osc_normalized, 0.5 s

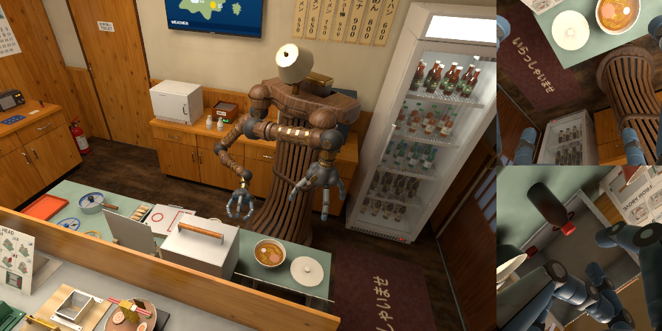R 558 97 127, 73 57 -37, 29 23 93, 0, tips 0 34 122, 40 0 179, 0 25 179, -40 0 179. L 485 520 543, -1 0 -100, 77 -64 0, 195, tips 0 110 179, 110 0 179, 0 -110 179, -110 0 179. Base. Camera 1279 912 1319, -56 -58 -60, -74 68 3

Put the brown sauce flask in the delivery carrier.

[0.172, 0.124, -0.228, 0.008, 0.008, -0.009, 1.00, 0.000, 0.000, 0.000, 0.000, 0.000, 0.000, 0.000, 0.000, 0.000, 0.000, 0.000, 0.000, 0.000, 0.000, 0.000, 0.000, 0.000, 0.000, -1.00, 0.000, 0.000, 0.000, 0.000, 0.000, 0.000, 0.000, 0.000, 0.000, 0.000, 0.000, 0.000, 0.000, 0.000, 0.000]
